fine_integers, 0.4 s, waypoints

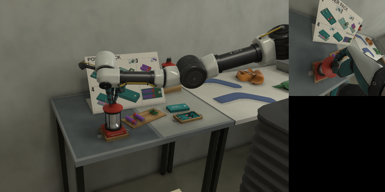R 488 -586 175, 0 -1 -100, -70 -72 1, 20, tips 15 28 124, 23 62 125, 6 64 125, -10 43 56, -22 42 51. Base. Camera 896 352 658, -47 -78 -41, -86 50 4
48760,-58593,17512,29011,-11800,60,1953,1474,2842,12439,2328,6193,12493,644,6398,12497,-993,4317,5614,-2182,4167,5095,0,0,0

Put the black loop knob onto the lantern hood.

48907,-58405,17399,30053,-9021,-19,2388,1504,2524,12441,2336,6549,12522,655,6732,12492,-1014,4264,5580,-2144,4168,5088,11,-12,0
